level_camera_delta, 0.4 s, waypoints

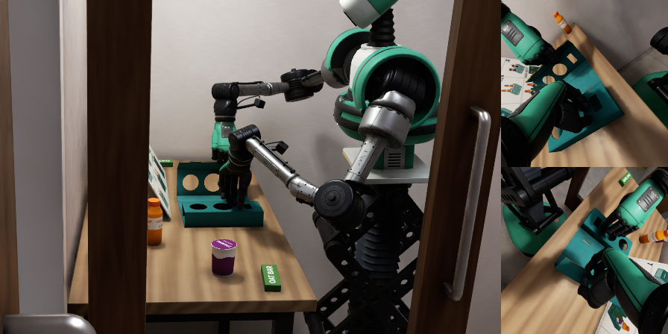R -29 604 1971, -7 92 37, 17 38 -91, 0, tips 18 39 105, 19 54 107, 7 45 63, -10 44 56, -22 42 51. L 11 641 1776, 0 100 -8, 16 -8 -98, 15, tips 15 -32 125, 21 -61 126, 4 -62 125, -12 -62 121, -28 -65 109. Base. Camera 699, 2 29 96, 100 -6 0

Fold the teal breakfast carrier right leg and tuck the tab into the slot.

R498502500500500500500t502511495i502490494m500500500r500499501l501500500 L500512498498500500509t500500500i501481502m499500500r500500500l500499500 B500500500
